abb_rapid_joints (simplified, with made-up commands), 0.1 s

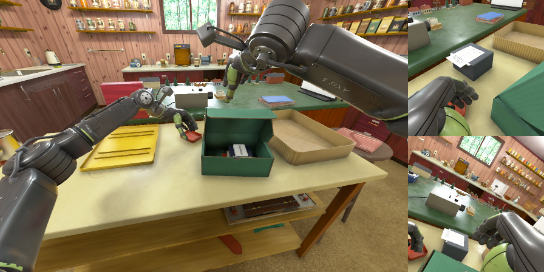R joints 113 19 -73 91 -122 81 -111, 557 22 299, 40 22 -89, 90 8 42, 52, tips 15 13 124, 21 80 125, 4 80 125, -13 81 122, -27 83 109. L joints 89 40 -74 66 105 -60 21, 636 163 100, -14 -55 -82, -97 23 1, 70, tips 15 -4 124, 21 -89 125, 4 -90 126, -12 -90 122, -27 -88 110. Torso joints 244. Base. Head 10 32. Camera 111 16 415, 84 14 -53, 17 -99 0
T_ROB_R: MoveAbsJ [112.7,19.0,-72.7,90.7,-121.6,80.6,-111.1], v10, fine, tool0;
T_ROB_R: g_MoveTo 51.8;
T_ROB_R: Set_thumb [15.2,13.3,124.5];
T_ROB_R: Set_index [21.0,80.2,125.3];
T_ROB_R: Set_middle [4.5,79.9,125.2];
T_ROB_R: Set_ring [-12.6,80.6,121.5];
T_ROB_R: Set_little [-27.4,82.8,109.3];
T_ROB_L: MoveAbsJ [89.4,40.1,-73.7,66.2,104.6,-60.3,20.9], v10, fine, tool0;
T_ROB_L: g_MoveTo 70.3;
T_ROB_L: Set_thumb [14.7,-4.1,124.4];
T_ROB_L: Set_index [20.9,-89.4,125.3];
T_ROB_L: Set_middle [3.8,-89.5,125.5];
T_ROB_L: Set_ring [-12.5,-89.8,122.0];
T_ROB_L: Set_little [-27.1,-87.7,109.6];
Set_torso [243.6];
Set_base [0.0,0.0,0.0];
Set_head [9.6,31.6];

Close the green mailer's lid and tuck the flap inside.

T_ROB_R: MoveAbsJ [111.9,19.4,-73.0,91.4,-122.0,79.9,-111.0], v40, fine, tool0;
T_ROB_R: g_MoveTo 52.2;
T_ROB_R: Set_thumb [15.3,13.4,124.5];
T_ROB_R: Set_index [21.1,80.2,124.9];
T_ROB_R: Set_middle [4.5,80.0,125.2];
T_ROB_R: Set_ring [-12.6,80.5,121.6];
T_ROB_R: Set_little [-27.5,82.7,108.7];
T_ROB_L: MoveAbsJ [88.9,39.3,-74.1,67.0,103.6,-59.2,22.3], v60, fine, tool0;
T_ROB_L: g_MoveTo 70.7;
T_ROB_L: Set_thumb [14.8,-4.2,124.4];
T_ROB_L: Set_index [21.0,-89.2,125.3];
T_ROB_L: Set_middle [3.8,-89.6,125.5];
T_ROB_L: Set_ring [-12.4,-90.0,122.0];
T_ROB_L: Set_little [-27.9,-91.2,108.2];
Set_base [-0.1,0.0,0.0];
